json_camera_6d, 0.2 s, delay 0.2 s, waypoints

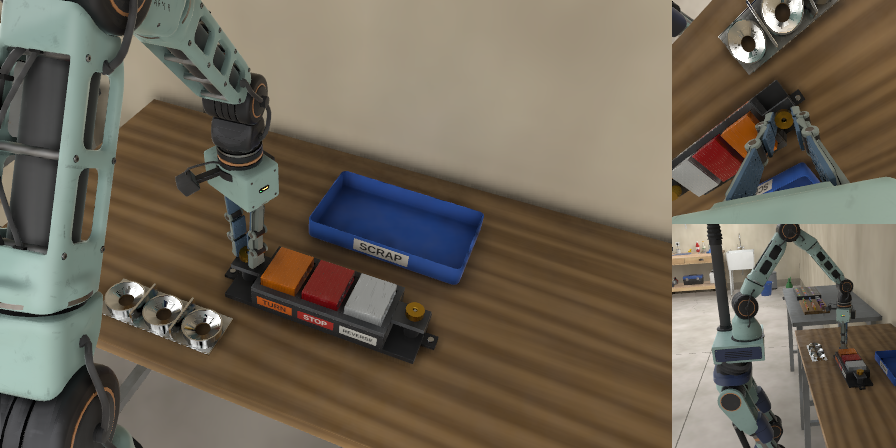R -140 39 1013, -4 73 68, -72 -49 49, 26. Base. Camera 1660, 4 -73 -68
{"arm": {"position": [-0.140, 0.039, 1.013], "rotation": [-0.689, 0.474, -0.548, -0.724, -0.490, 0.486], "gripper": 0.026}, "base": [0.000, 0.000, 0.000]}

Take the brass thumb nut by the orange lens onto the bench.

{"arm": {"position": [-0.140, 0.039, 1.013], "rotation": [0.162, 0.676, -0.718, -0.986, 0.080, -0.147], "gripper": 0.000}, "base": [0.000, 0.000, 0.000]}
